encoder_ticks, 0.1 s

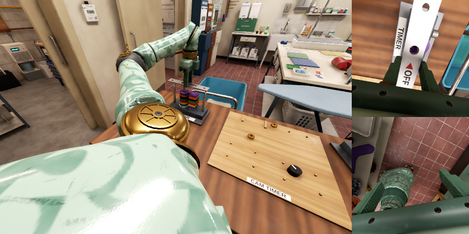R joints 115 60 -95 114 -118 116 -164, 444 -281 175, 0 0 -100, 0 -100 0, 110. L joints 88 110 -66 80 -136 131 66, 231 705 196, 0 0 -100, 61 79 0, 35. Torso joints 290. Base. Head 83 38. Camera 96 86 477, 9 78 -62, 99 -12 0
3354,2730,968,3347,703,3369,177,110,3052,3299,1294,2958,500,3535,2800,35,290,0,0,2048,2995,2485

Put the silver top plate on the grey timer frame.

3354,2731,968,3347,703,3369,177,110,3045,3287,1301,2942,496,3535,2796,0,290,0,0,2048,2994,2485
